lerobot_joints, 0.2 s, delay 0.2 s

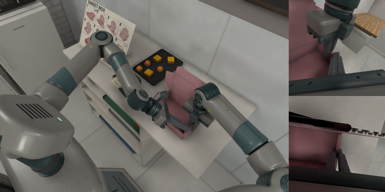R joints 96 34 -92 109 -85 90 -104, 563 -133 31, 0 0 -100, -1 -100 0, 9. L joints 93 24 -99 132 -148 52 -81, 516 -126 77, 43 -72 -54, -64 -67 38, 0. Torso joints 558. Camera 128 -266 819, 41 43 -80, 72 -69 0
{"right_j1.pos": 96.0, "right_j2.pos": 33.6, "right_j3.pos": -92.0, "right_j4.pos": 109.0, "right_j5.pos": -85.1, "right_j6.pos": 89.7, "right_j7.pos": -104.3, "right_grip.pos": 7, "left_j1.pos": 92.7, "left_j2.pos": 24.4, "left_j3.pos": -99.4, "left_j4.pos": 132.3, "left_j5.pos": -147.9, "left_j6.pos": 51.8, "left_j7.pos": -80.6, "left_grip.pos": 0, "t1.pos": 557.6}

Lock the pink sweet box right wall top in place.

{"right_j1.pos": 95.6, "right_j2.pos": 33.6, "right_j3.pos": -92.0, "right_j4.pos": 108.5, "right_j5.pos": -85.0, "right_j6.pos": 89.5, "right_j7.pos": -104.7, "right_grip.pos": 6, "left_j1.pos": 91.7, "left_j2.pos": 24.0, "left_j3.pos": -100.4, "left_j4.pos": 131.5, "left_j5.pos": -148.0, "left_j6.pos": 51.7, "left_j7.pos": -81.1, "left_grip.pos": 1, "t1.pos": 555.9}
